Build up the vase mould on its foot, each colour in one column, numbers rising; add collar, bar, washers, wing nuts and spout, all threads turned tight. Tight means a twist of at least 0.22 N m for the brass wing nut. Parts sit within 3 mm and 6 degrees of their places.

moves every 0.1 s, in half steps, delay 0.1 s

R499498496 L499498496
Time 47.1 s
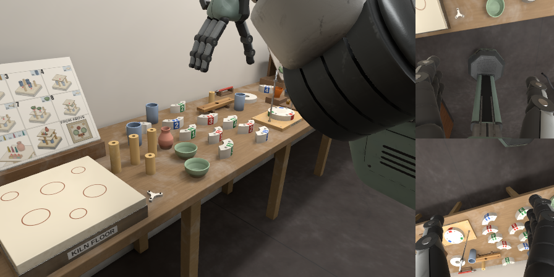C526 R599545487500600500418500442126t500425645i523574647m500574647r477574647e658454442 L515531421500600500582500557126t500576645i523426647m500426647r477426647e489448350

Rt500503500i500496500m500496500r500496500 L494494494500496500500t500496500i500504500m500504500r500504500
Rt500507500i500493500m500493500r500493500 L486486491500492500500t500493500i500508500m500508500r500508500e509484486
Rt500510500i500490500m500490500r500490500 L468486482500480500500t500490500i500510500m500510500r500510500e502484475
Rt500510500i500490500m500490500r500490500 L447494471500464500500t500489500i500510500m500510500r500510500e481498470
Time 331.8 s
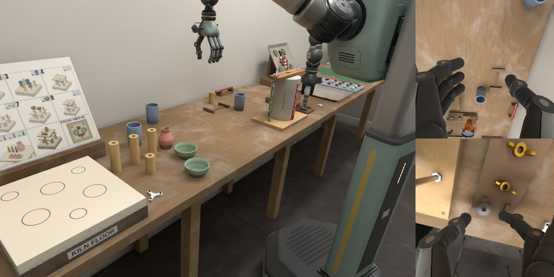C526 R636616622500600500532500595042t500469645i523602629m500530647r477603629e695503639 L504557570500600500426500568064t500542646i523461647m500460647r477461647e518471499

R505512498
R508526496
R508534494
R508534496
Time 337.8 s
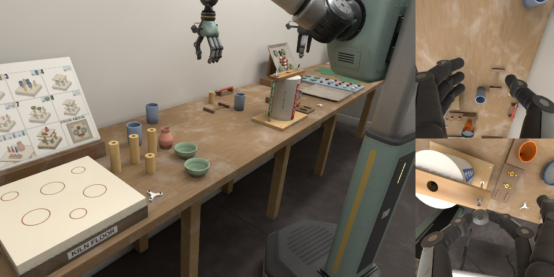C526 R616555611500600500533499594022t500473645i523582642m500512646r477591638e687464626 L504557570500600500426500568064t500542646i523461647m500460647r477461647e518471499

hold
hold
R503508499
R503518499
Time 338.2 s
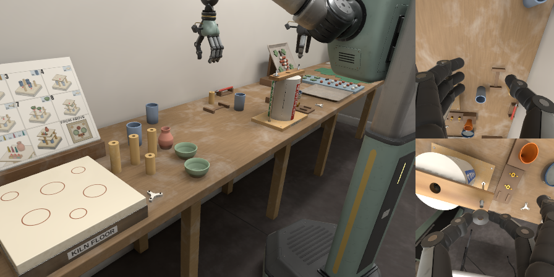C526 R616555611500600500533500594022t500473645i523582642m500512646r477591638e687464626 L504556570500600500426500568064t500542646i523461647m500460647r477461647e518471499

R504530499
R504536499
R503532499
R503522499
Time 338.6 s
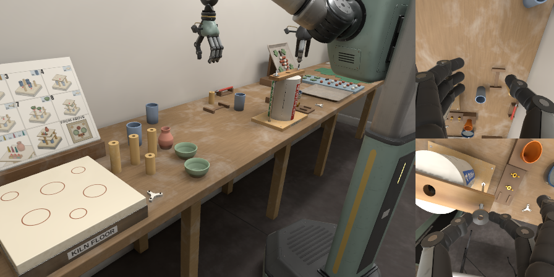C526 R616562611500600500533500594022t500473645i523582642m500512646r477591638e685467628 L504557570500600500426500568064t500542646i523461647m500460647r477461647e518471499

R505514498
R508510496
R508508496
hold
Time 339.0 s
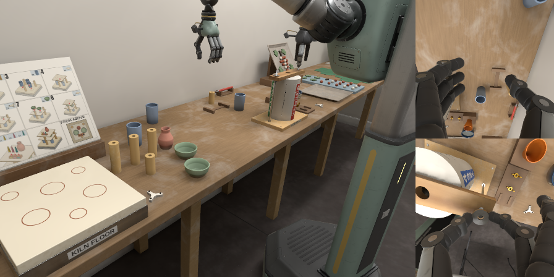C526 R616566611500600500533500595022t500473645i523582642m500512646r477591638e685469629 L504557570500600500426500568064t500542646i523461647m500460647r477461647e518471499

R503502499
hold
hold
hold
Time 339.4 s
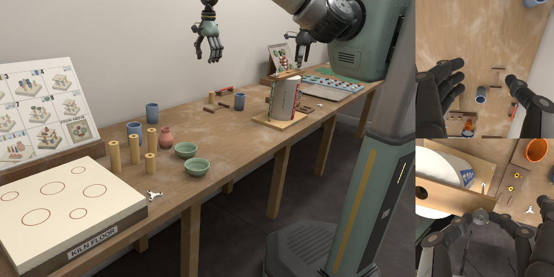C526 R617566611500600500533500594022t500473645i523582642m500512646r477591638e684470629 L504557570500600500426500568064t500542646i523461647m500460647r477461647e518471499

R504506499
R503514499
R503518499
R503516499t500504499m500495499
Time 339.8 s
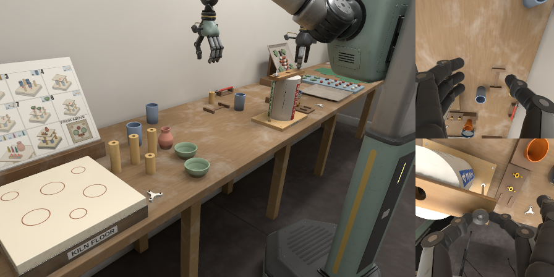C526 R617568611500600500533500594022t500473645i523582642m500512646r477591638e684471629 L504557570500600500426500568064t500542646i523461647m500460647r477461647e518471499

Rt500501500m500498500
R504504499t500499500m500501500
hold
Rt500498500m500501500
